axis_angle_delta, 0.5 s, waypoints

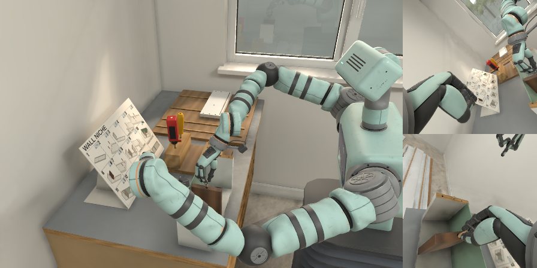R 513 71 200, -2 4 -100, 73 68 1, 2, tips 13 32 105, 20 47 106, 6 46 105. L 618 269 356, 21 -36 -91, -45 79 -42, 0, tips 18 -37 67, 14 -40 105, 5 -37 63. Base. Camera 303 909 912, 22 -82 -52, -97 -25 -2

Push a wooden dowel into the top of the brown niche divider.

right position: 0.1 0.1 -0.7; rotation: 0.93 0.35 -0.07 0.1; gripper: 0.0; thumb: 0.0 0.2 -0.1; index: 0.0 -0.1 0.0; middle: 0.0 0.0 0.0
left position: 0.0 0.0 0.0; rotation: 0.94 0.33 0.05 0.1; thumb: 0.0 0.0 0.0; index: 0.0 0.0 0.0; middle: 0.0 0.1 0.1
base: 0.0 0.0 0.0
